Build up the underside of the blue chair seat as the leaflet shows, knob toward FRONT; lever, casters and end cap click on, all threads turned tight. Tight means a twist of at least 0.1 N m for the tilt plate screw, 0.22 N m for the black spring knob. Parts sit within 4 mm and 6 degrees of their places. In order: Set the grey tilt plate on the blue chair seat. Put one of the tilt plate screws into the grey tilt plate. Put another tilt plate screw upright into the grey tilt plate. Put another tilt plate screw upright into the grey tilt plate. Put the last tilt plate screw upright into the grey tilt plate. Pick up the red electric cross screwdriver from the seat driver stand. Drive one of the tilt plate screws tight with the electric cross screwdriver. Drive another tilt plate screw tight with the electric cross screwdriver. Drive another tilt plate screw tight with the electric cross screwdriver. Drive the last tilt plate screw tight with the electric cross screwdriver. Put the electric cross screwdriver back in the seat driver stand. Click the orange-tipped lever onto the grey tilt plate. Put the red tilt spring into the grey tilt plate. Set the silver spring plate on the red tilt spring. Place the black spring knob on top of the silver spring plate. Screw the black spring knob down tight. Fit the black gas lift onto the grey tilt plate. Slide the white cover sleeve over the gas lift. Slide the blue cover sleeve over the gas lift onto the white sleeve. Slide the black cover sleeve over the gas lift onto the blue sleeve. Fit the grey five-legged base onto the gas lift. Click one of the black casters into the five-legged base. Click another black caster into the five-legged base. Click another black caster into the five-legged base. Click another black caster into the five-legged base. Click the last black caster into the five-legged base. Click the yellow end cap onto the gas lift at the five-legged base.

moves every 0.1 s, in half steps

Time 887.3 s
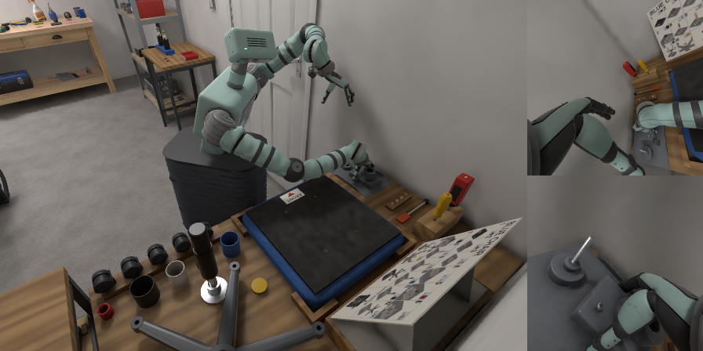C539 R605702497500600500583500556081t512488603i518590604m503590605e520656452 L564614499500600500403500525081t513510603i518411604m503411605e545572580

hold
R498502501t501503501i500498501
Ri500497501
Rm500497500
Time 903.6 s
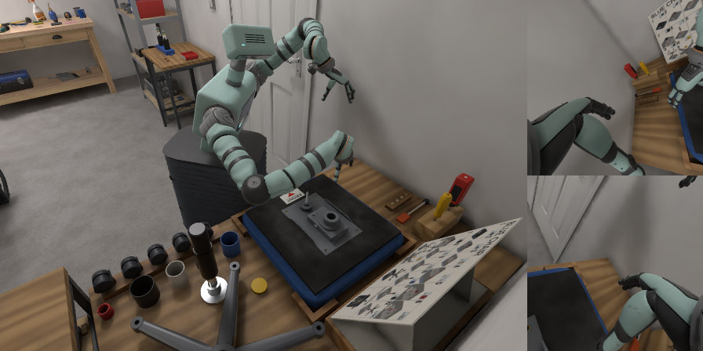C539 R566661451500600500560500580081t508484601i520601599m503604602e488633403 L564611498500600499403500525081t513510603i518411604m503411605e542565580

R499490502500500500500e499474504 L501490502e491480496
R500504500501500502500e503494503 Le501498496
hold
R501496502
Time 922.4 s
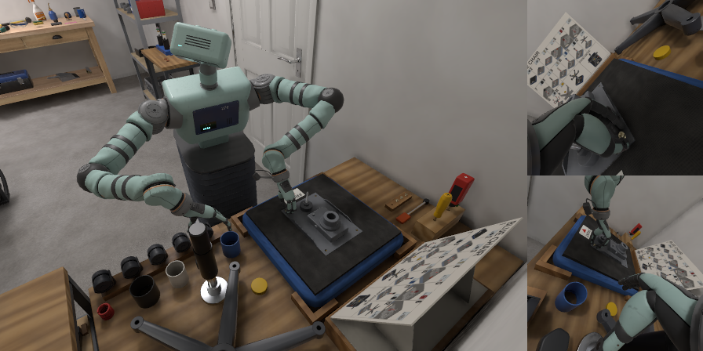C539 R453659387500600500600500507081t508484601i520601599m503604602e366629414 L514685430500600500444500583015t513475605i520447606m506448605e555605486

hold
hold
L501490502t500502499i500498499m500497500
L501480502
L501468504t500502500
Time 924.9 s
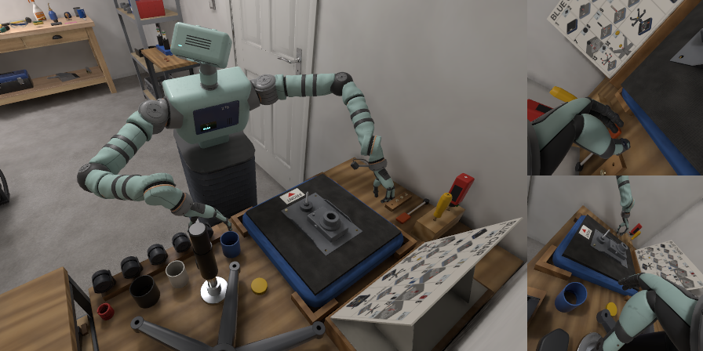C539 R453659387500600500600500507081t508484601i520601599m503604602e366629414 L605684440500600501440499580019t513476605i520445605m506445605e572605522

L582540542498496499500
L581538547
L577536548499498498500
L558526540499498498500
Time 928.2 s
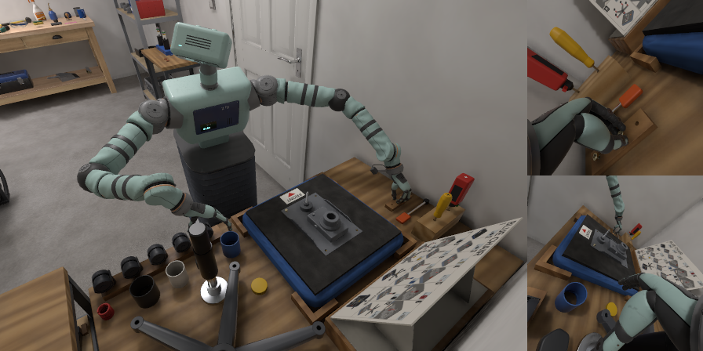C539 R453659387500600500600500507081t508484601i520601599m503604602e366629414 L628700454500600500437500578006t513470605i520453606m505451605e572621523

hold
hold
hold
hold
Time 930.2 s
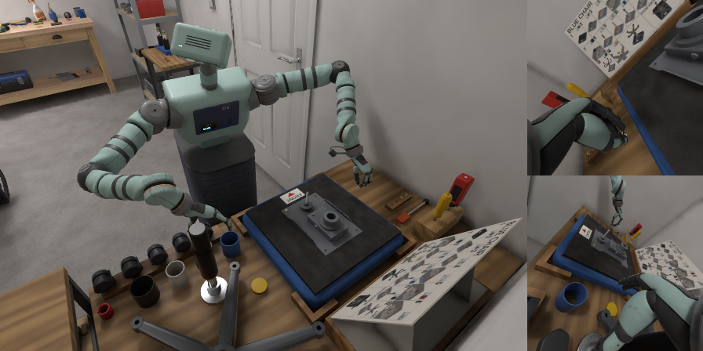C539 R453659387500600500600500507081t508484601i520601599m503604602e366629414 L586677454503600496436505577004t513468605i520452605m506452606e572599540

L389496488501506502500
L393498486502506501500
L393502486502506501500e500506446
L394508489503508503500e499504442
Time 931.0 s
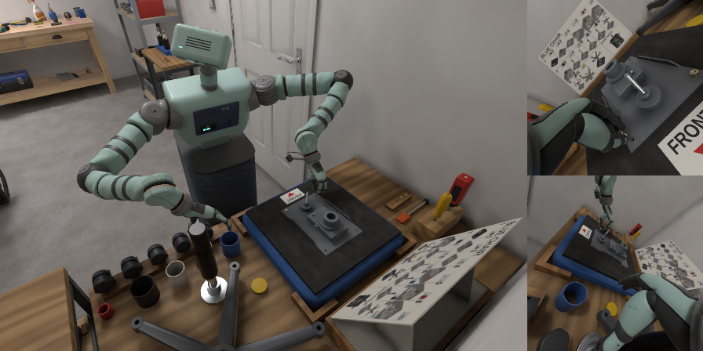C539 R453659387500600500600500507081t508484601i520601599m503604602e366629414 L544681450501600500444501583004t513468605i520452605m506452606e572602523

hold
hold
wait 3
L501498502
hold
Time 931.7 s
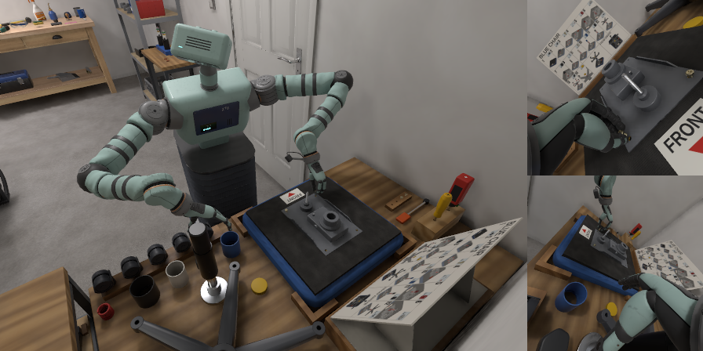C539 R453659387500600500600500507081t508484601i520601599m503604602e366629414 L544681450500600500445500583004t513468605i520452605m506452606e572603523

L501498502
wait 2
L499504504
L501508504
L501508504
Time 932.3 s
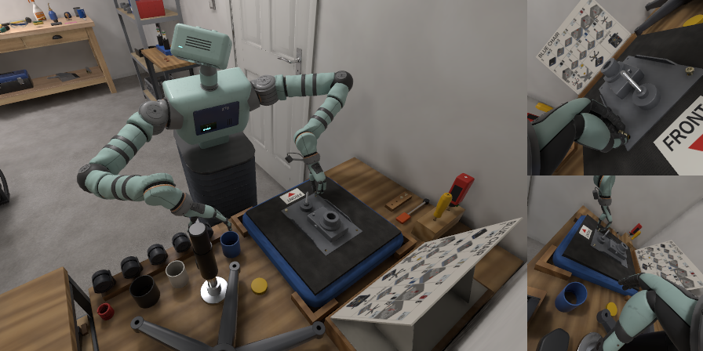C539 R453659387500600500600500507081t508484601i520601599m503604602e366629414 L544682450500600500445500583004t513468605i520452605m506452606e572604523

L499506502
L498504501
L498504501
L499504502
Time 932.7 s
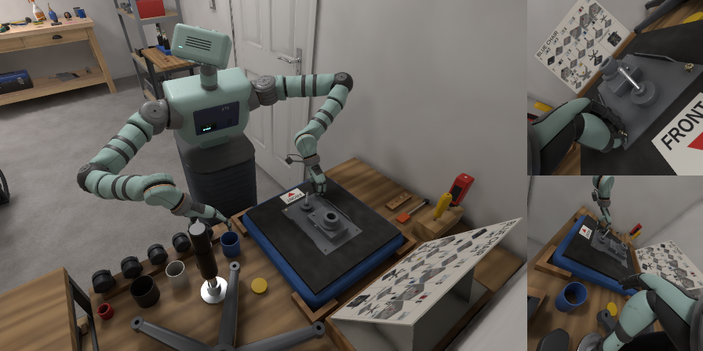C539 R453659387500600500600500507081t508484601i520601599m503604602e366629414 L544684450500600500445500583004t513468605i520452605m506452606e572605522

L499504502
L498502501
L498502501
hold
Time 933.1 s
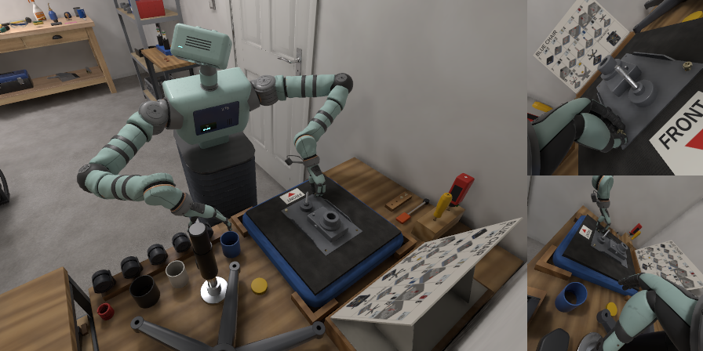C539 R453659387500600500600500507081t508484601i520601599m503604602e366629414 L544685450500600500445500583004t513468605i520451605m505453606e572605522

hold
Lt500497499
hold
Lt500503501i500499500m500499500
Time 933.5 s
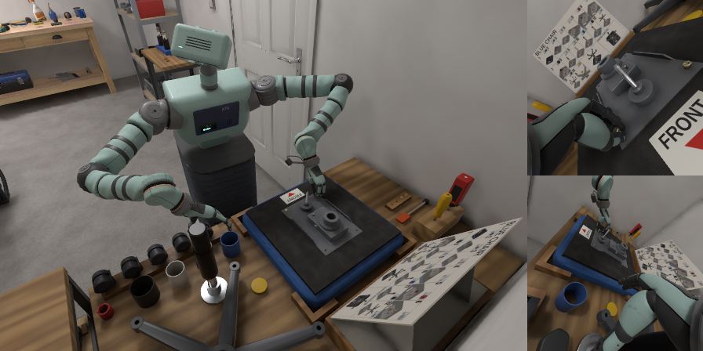C539 R453659387500600500600500507081t508484601i520601599m503604602e366629414 L544685450500600500445500583000t513465604i520453605m505455605e572605522

hold
Lt500504501
Lt500501500m500499500
hold
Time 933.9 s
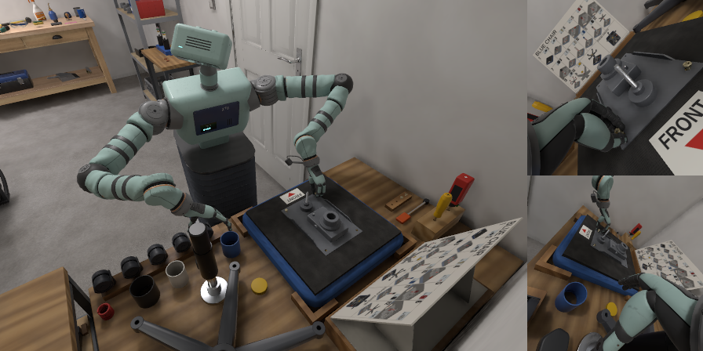C539 R453659387500600500600500507081t508484601i520601599m503604602e366629414 L544685450500600500445500583003t513468605i520452605m505454605e572605522

Lt500499500m500499500
hold
Li499501500
hold
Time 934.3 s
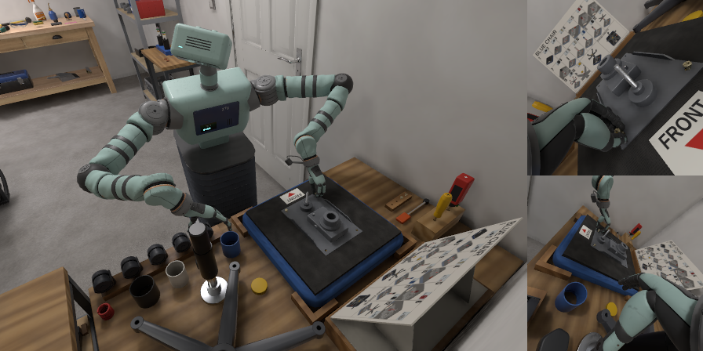C539 R453659387500600500600500507081t508484601i520601599m503604602e366629414 L544685450500600500445500583003t513467605i520452605m505453605e572605522

hold
Lt499500500
Lt499501500
L499496502
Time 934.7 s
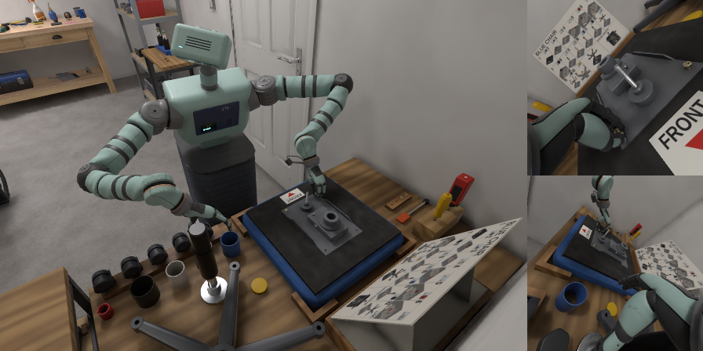C539 R453659387500600500600500507081t508484601i520601599m503604602e366629414 L544685450500600500445500583003t512468605i519452605m505453605e572605522

L499494502
L501492502t500499500
L499492502
L499494502
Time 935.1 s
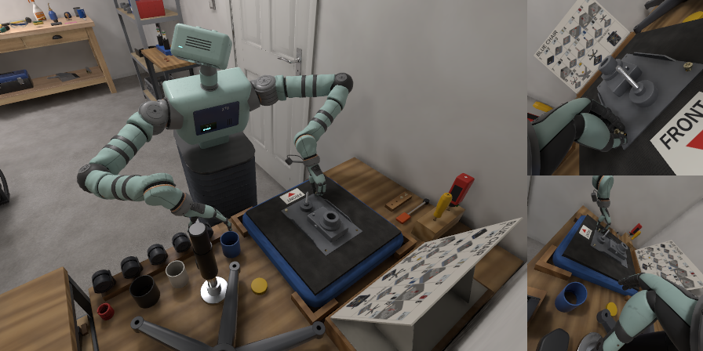C539 R453659387500600500600500507081t508484601i520601599m503604602e366629414 L544684450500600500445500583003t512468605i519452605m505453605e572605522

L499494504
hold
hold
L498500501
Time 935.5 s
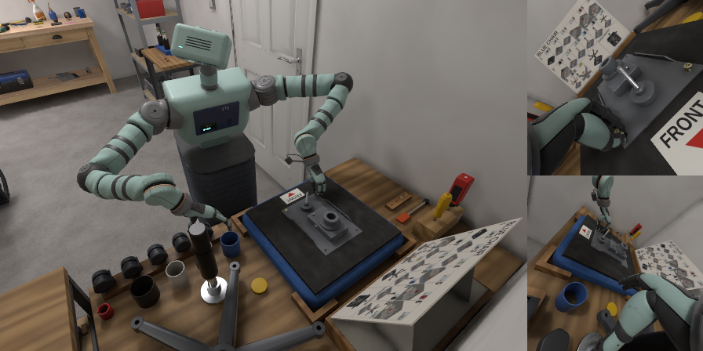C539 R453659387500600500600500507081t508484601i520601599m503604602e366629414 L544684450500600500445500583003t512468605i519452605m505453605e572605522

L496502501
L497502503
L499502502
hold
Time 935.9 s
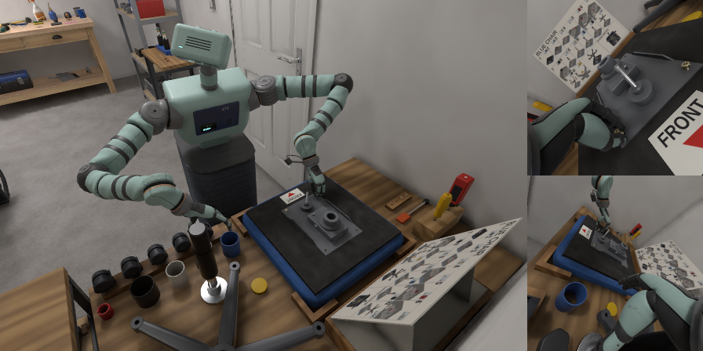C539 R453659387500600500600500507081t508484601i520601599m503604602e366629414 L543685451500600500445500583003t512468605i519452605m505453605e572605522

hold
L499498502t500501500
hold
hold
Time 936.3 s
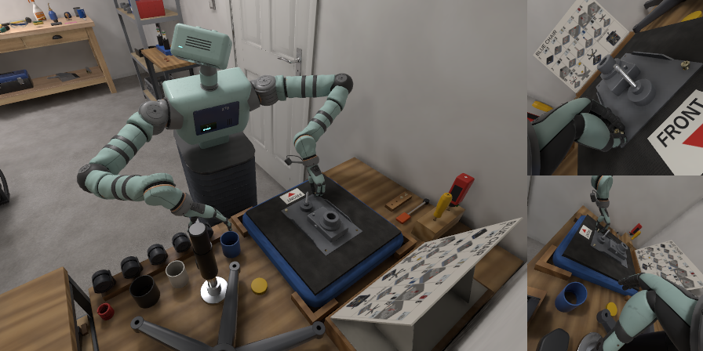C539 R453659387500600500600500507081t508484601i520601599m503604602e366629414 L543685451500600500445500583003t512468605i519452605m505453605e572606522

hold
Li500499500m500499500
hold
Li500498500
Lm500499500
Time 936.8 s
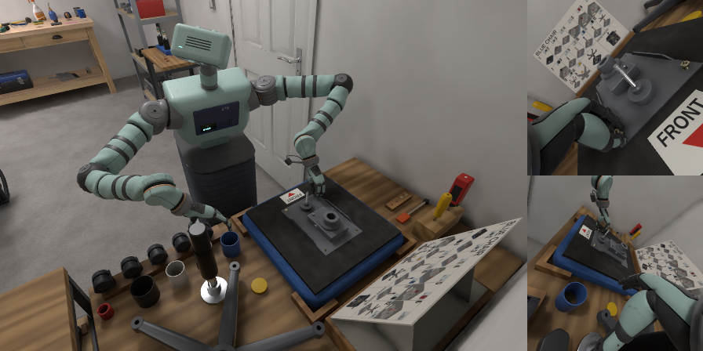C539 R453659387500600500600500507081t508484601i520601599m503604602e366629414 L543685451500600500445500583004t512468605i519451605m505452605e572606522

Li500498501
Lm500499500
Lt501501500
Lm500499500
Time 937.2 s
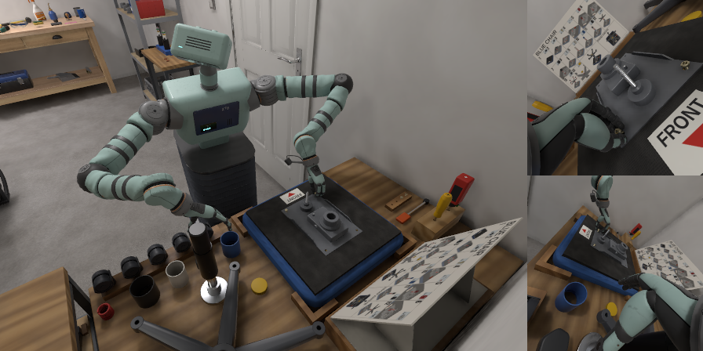C539 R453659387500600500600500507081t508484601i520601599m503604602e366629414 L543685451500600500445500583006t512468605i519449606m505451605e572606522

Li500499500
Lt500501500m500499500
L500498500m500499500
Lt500499500
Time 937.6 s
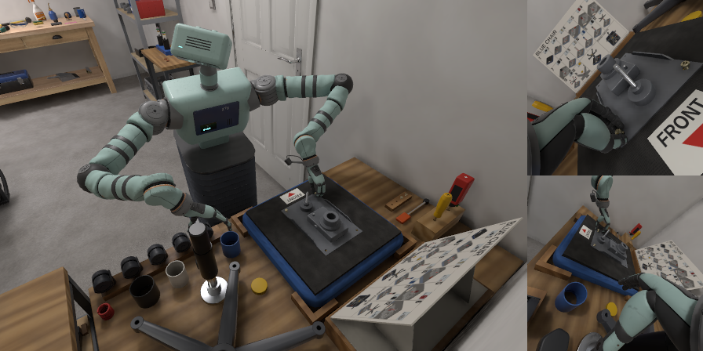C539 R453659387500600500600500507081t508484601i520601599m503604602e366629414 L543685451500600500445500583007t513469605i519449606m505450605e572606522

Lt500501500m500499500
hold
Lm500499500
hold
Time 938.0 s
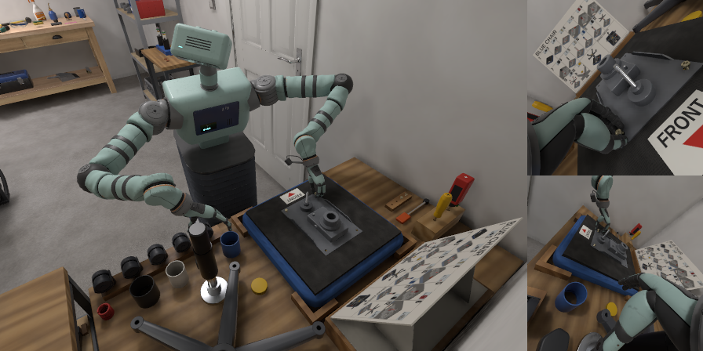C539 R453659387500600500600500507081t508484601i520601599m503604602e366629414 L544685450500600500445500583009t513470605i519449605m505449605e572606522

hold
hold
hold
hold
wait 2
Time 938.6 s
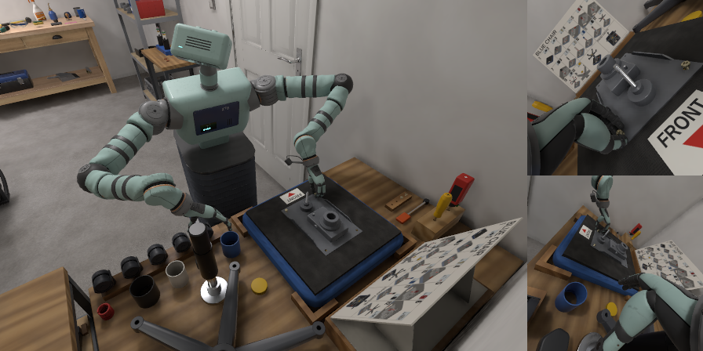C539 R453659387500600500600500507081t508484601i520601599m503604602e366629414 L544685450500600500445500583009t513470605i519449605m506448605e572606522

L499496502t500505500i501497500m500498500
L500494500
hold
hold
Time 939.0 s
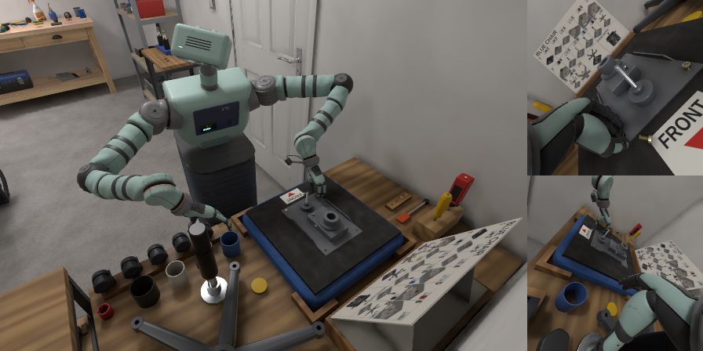C539 R453659387500600500600500507081t508484601i520601599m503604602e366629414 L544685450500600500445500583016t512475605i520446605m506446605e572605522

hold
hold
hold
hold
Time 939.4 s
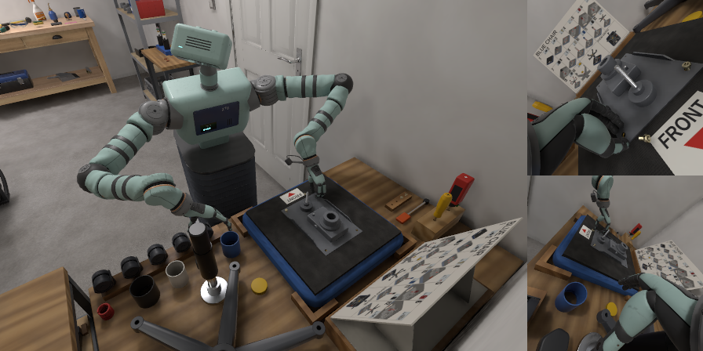C539 R453659387500600500600500507081t508484601i520601599m503604602e366629414 L544685450500600500445500583017t512475605i520446606m506446605e572605522

hold
hold
hold
hold
L501490502
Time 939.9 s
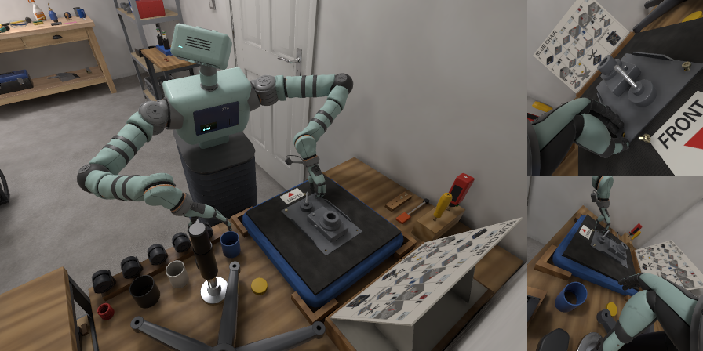C539 R453659387500600500600500507081t508484601i520601599m503604602e366629414 L544685450500600500445500583017t512475605i520446606m506446605e572605522

L501482502
L498474501
L498470501
L499472502
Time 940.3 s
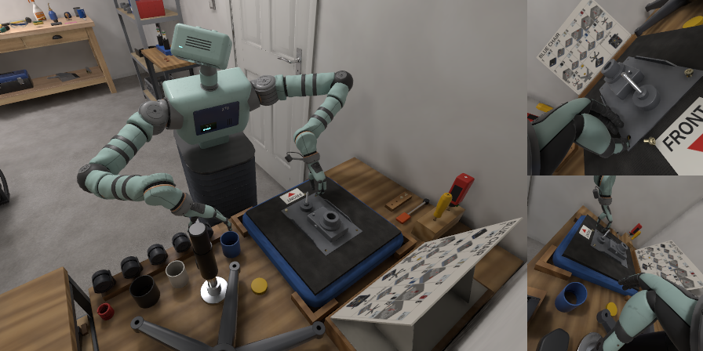C539 R453659387500600500600500507081t508484601i520601599m503604602e366629414 L544680450500600500445500583017t512475605i520446606m506446605e572603523

L499478502
hold
hold
hold
Lt500501500i500499500
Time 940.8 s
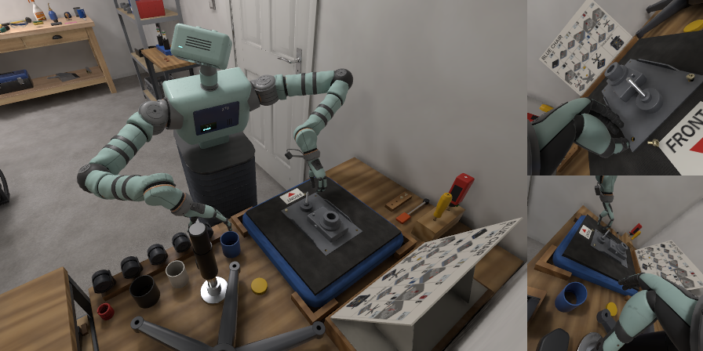C539 R453659387500600500600500507081t508484601i520601599m503604602e366629414 L544678450500600500445500583017t512475605i520446606m506446605e572602524

Lt500508501i499490502m499507495
Lt500521502i498477502m499516480
Lt500530500i495471499m499516467
Lt501527497i496476496m501508466
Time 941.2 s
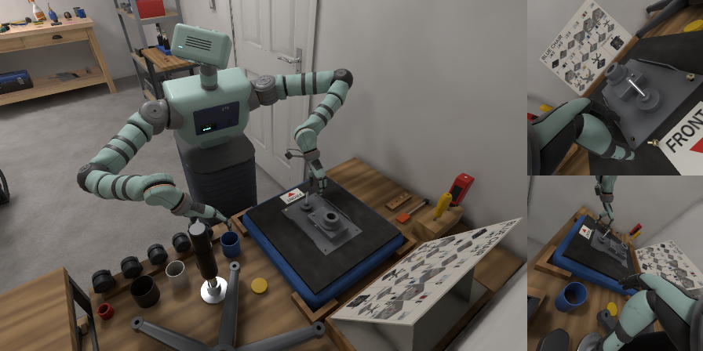C539 R453659387500600500600500507081t508484601i520601599m503604602e366629414 L544678450500600500445500583039t512494607i518424608m504462584e572602524

Li495487496m501502481
Lt500508498m501501493
Lm500500496
hold
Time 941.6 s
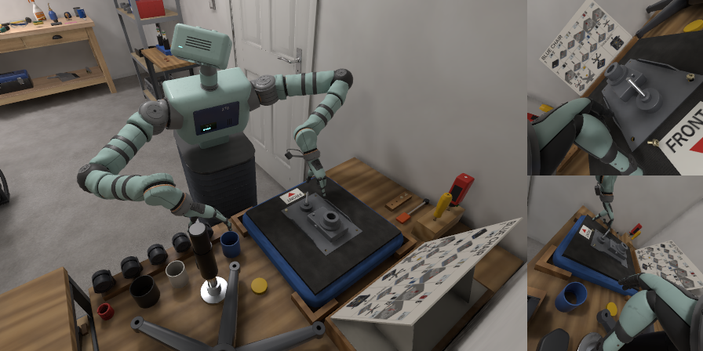C539 R453659387500600500600500507081t508484601i520601599m503604602e366629414 L544678450500600500445500583059t513510603i513413605m505464564e572602524

L499498502501504496500t500495501i499505501
L494500502502510491500t500489501i500511501
L488502501503516487500t500488501i500512500
L485502504503522481500t500488500
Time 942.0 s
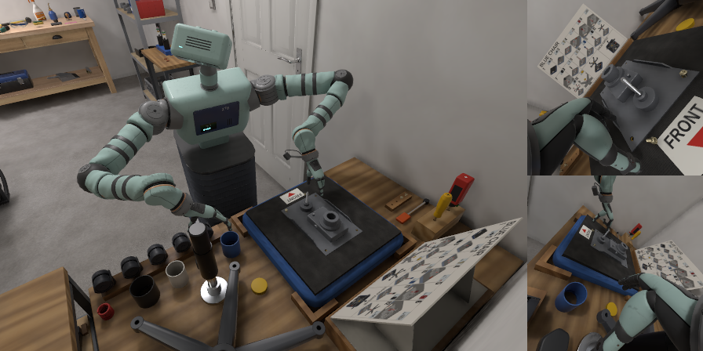C539 R453659387500600500600500507081t508484601i520601599m503604602e366629414 L543679450505600501449502586047t513503605i513422607m505464562e572602522

L485504504504526478500t500489500i500507499
L485506504504528478500t500488500i500511500e493502475
L485504504504528478500t500489500i500512500e494502477
L483504505504526478500t500490500i500512500
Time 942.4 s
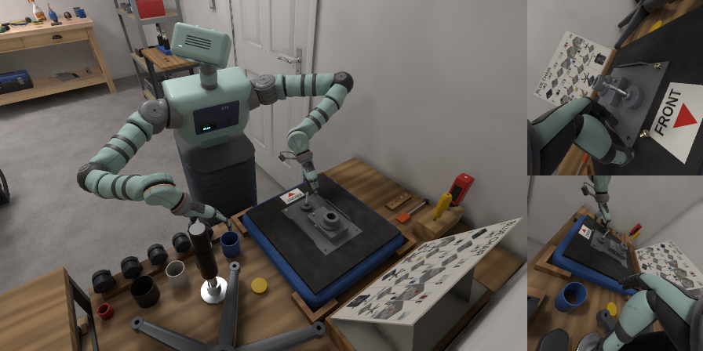C539 R453658387500600500600500507081t508484601i520601599m503604602e366628414 L540680451524597501471506596025t513487605i513436605m505464562e571603518

L483508505504526478500t500491500
L484506502504528478500t500491500i500505500
L485504504505526480500t500496500i500504500
L483504507505526480500t500500499i500501500
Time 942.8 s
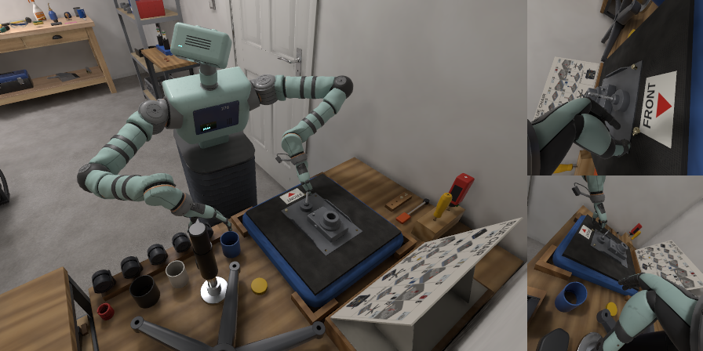C539 R453659387500600500600500507081t508484601i520601599m503604602e366629414 L537682451539592498492505600011t513477605i513444605m505464562e570605514

L485506506504526478500t500498499i500504499m500500499
L485506504504526478500t500498500i500501500m500499500
L486506504503524481500t500498500i500502500
L491502505503516487500i500502500m500500499
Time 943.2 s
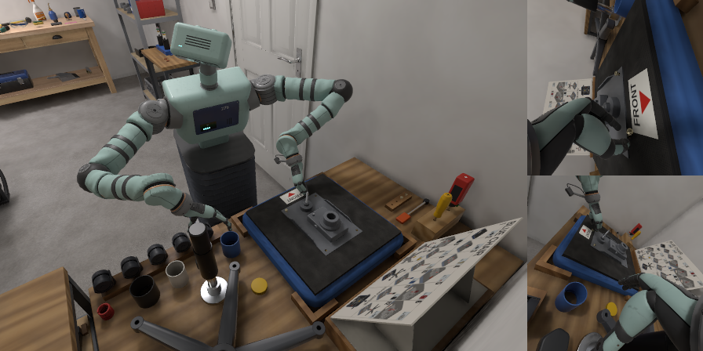C539 R453659387500600500600500507081t508484601i520601599m503604602e366629414 L534684452553584492513502599009t513476604i513446605m505463562e569608511

L495500503502508493500i499500500m500500501
L497498503501504498500m500500501
Lm500500501e496494493
hold
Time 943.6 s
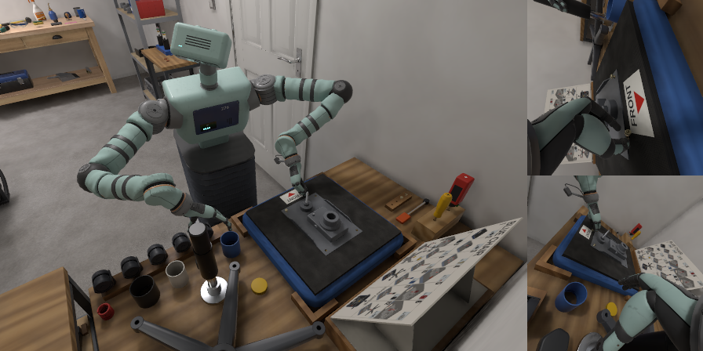C539 R453659387500600500600500507081t508484601i520601599m503604602e366629414 L533684452555583491517500599008t513475604i513446605m505463562e569607510

hold
hold
L498502501
L496506501498500501500
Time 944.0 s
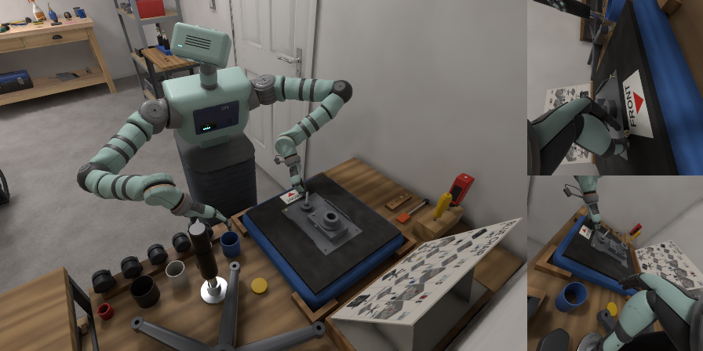C539 R453659387500600500600500507081t508484601i520601599m503604602e366629414 L533685452555583491517500599008t513475604i513446605m505463563e569607509

L497508503
L497506503
L499502502
L501500502
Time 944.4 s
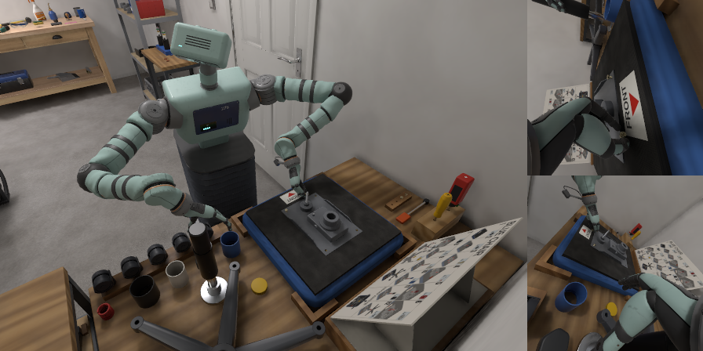C539 R453659387500600500600500507081t508484601i520601599m503604602e366629414 L533686452555583490517500599008t513475604i513446605m505463563e569609509

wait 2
L499498502
L497498503502500499500
hold
L499498502
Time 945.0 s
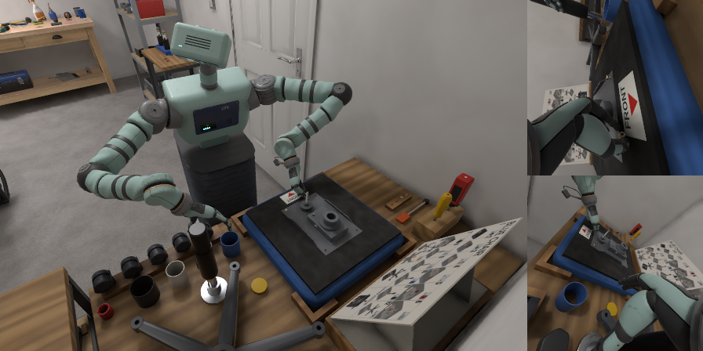C539 R453659387500600500600500507081t508484601i520601599m503604602e366629414 L533686452555583491517500599008t513475604i513446605m505463563e569609508

hold
hold
Lt500496500i501505500
hold
Li501506500
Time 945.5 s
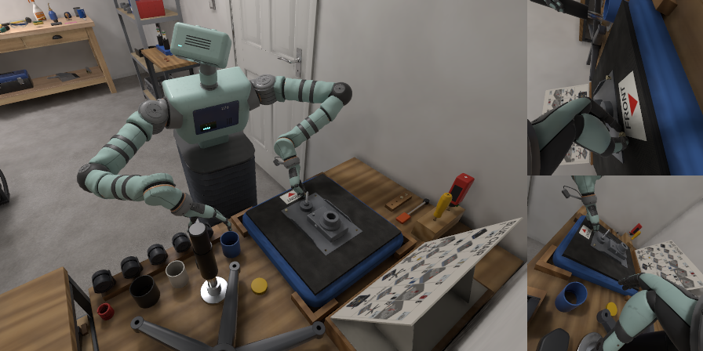C539 R453659387500600500600500507081t508484601i520601599m503604602e366629414 L533686452555583491517500599004t513472604i513449606m505463563e569609508

Lt500497501i501506500
Lt500497501i501507500
Lt500496500i501508499
Lt500496499i501506498m500500499
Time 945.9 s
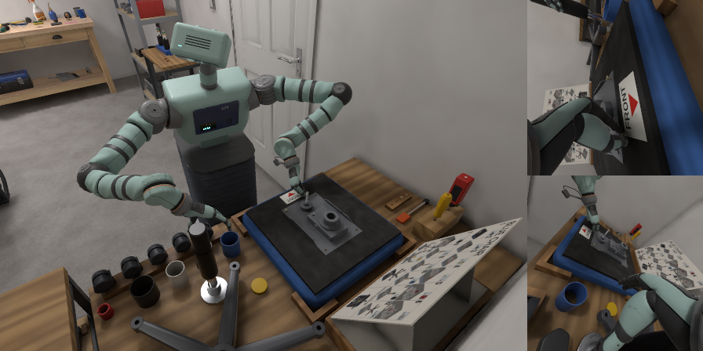C539 R453659387500600500600500507081t508484601i520601599m503604602e366629414 L532686452555583491517500599001t513471605i513452607m505463563e569609508

Lt500496498m500500498
Lm500500497
hold
Lm500500498
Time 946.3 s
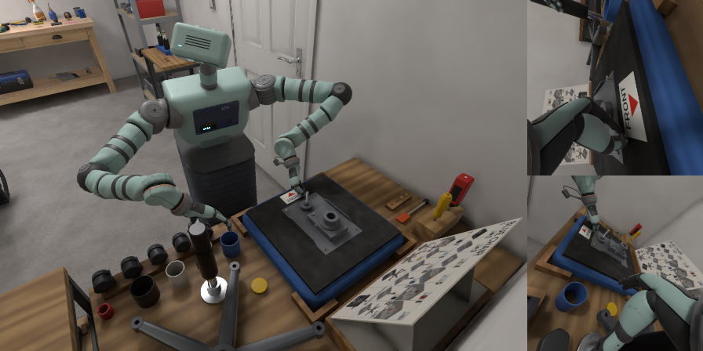C539 R453659387500600500600500507081t508484601i520601599m503604602e366629414 L532686452555583491517500599001t513471604i513452606m505463560e569609508

hold
hold
hold
hold
L501498502
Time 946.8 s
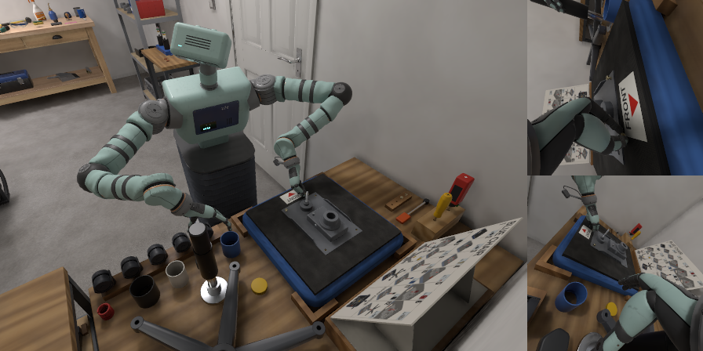C539 R453659387500600500600500507081t508484601i520601599m503604602e366629414 L532686452555583491517500599001t513471604i513452606m505463559e569609508

hold
L501496502
hold
L501494502
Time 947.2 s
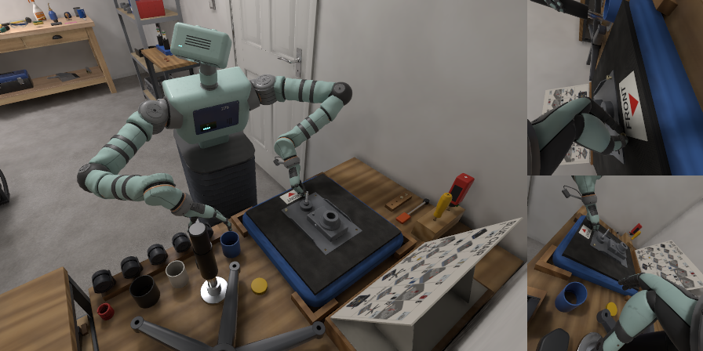C539 R453659387500600500600500507081t508484601i520601599m503604602e366629414 L533686452555583491517499599001t513471604i513452606m505463559e569609509

hold
L499494502
L499494502
L498492501
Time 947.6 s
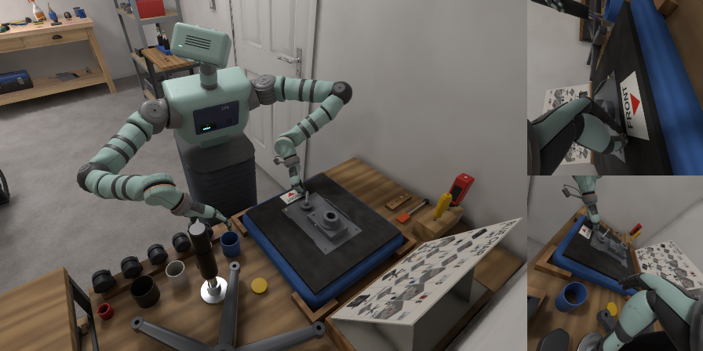C539 R453659387500600500600500507081t508484601i520601599m503604602e366629414 L533685452555583491517499599001t513471604i513452606m505463559e569608509

L498492501
L501492502
L501492502
L499490502
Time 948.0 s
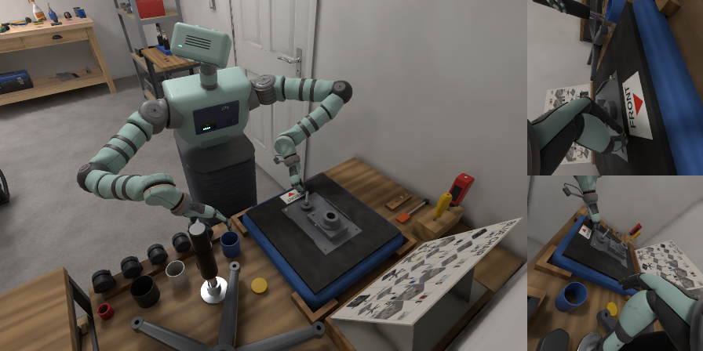C539 R453659387500600500600500507081t508484601i520601599m503604602e366629414 L533684452555583491517499599001t513471604i513452606m505463559e569608509

L499488502
L499486502
L500484500t501497499m500500499
L500482500
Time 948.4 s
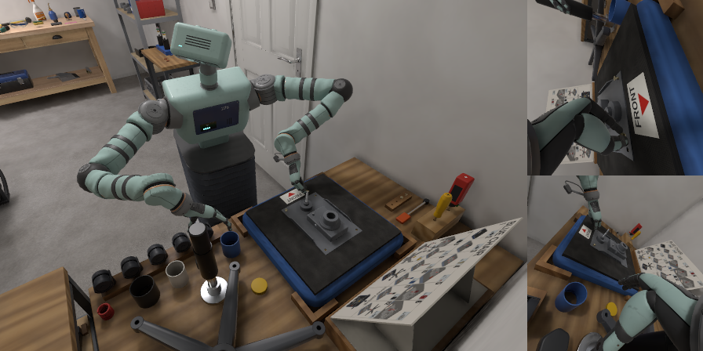C539 R453659387500600500600500507081t508484601i520601599m503604602e366629414 L533681452555583491517500599001t513471604i513452606m505463558e569606510

L499482502
L499488502
hold
hold
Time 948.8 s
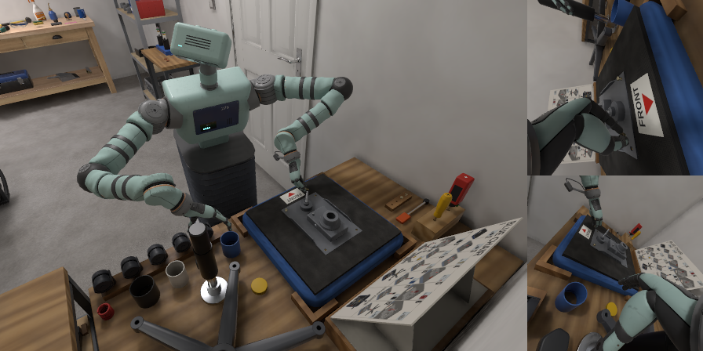C539 R453659387500600500600500507081t508484601i520601599m503604602e366629414 L533680452555583491517499599001t513471604i513453606m505463558e569605511

R525498510498504492500 L518492504497492503500
R553500519494506485500 L537486507496482507500
R573502526490506480500 L544488509497474511500
R589502530489506474500 L539492508496470516500
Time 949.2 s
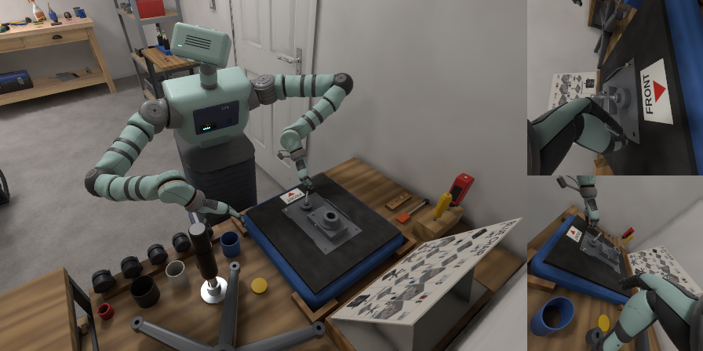C539 R466659391512599495599488503081t508484601i520601599m503604602e370633414 L540678453550586497502503600001t513471604i514453606m505463558e571603516

R596504532488508472500 L531496506495470518500e503490518
R596504532488508472500 L522498506493470519500
R596504532490508470500 L516496504493472519500
R596504532490508470500 L511496501493472521500
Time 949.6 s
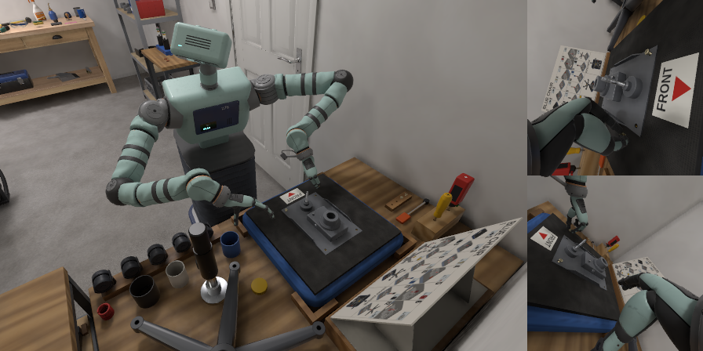C539 R488661397532594486595467499081t508484601i520601599m503604602e381644415 L544678454537593502479506597001t513471604i514453606m505463558e571602521

R596504532488508472500 L512492497493474521500
R596506532488508472500 L511490495494476522500
R596506532488508470500 L509492494492476525500
R596506532488510470500 L506496492492476525500
